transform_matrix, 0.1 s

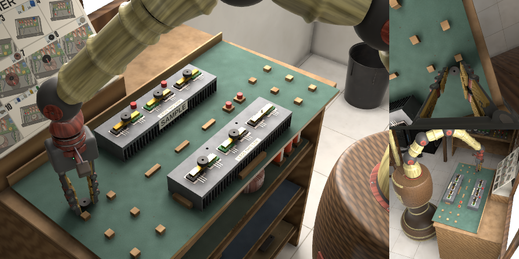R 655 -272 37, 0 0 -100, 97 24 0, 31. Base. Camera 616 502 890, -20 -72 -67, -96 28 -2
matrix: -0.236 0.972 0.003 0.655 0.972 0.236 -0.003 -0.272 -0.004 0.002 -1.000 0.037; gripper: 0.031
base: 0.000 0.000 0.000

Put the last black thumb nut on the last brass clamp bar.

matrix: -0.236 0.972 0.004 0.655 0.972 0.236 -0.004 -0.272 -0.005 0.003 -1.000 0.037; gripper: 0.000
